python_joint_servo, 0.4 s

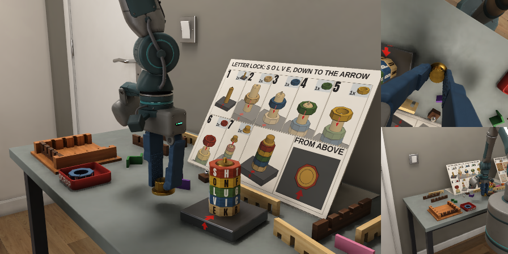R joints -7 44 118 1 19 -30, 493 58 53, -1 0 -100, -59 80 1, 31. Torso joints 255. Base. Camera 421 -676 340, 18 95 -24, 98 -19 0
arm.servo_j([-0.122, 0.767, 2.055, 0.011, 0.323, -0.524])
arm.gripper.move(0.031)
torso.move(0.255)
base.move(0.000, 0.000, 0.000)

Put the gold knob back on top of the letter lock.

arm.servo_j([-0.122, 0.706, 2.066, 0.007, 0.373, -0.521])
arm.gripper.move(0.000)
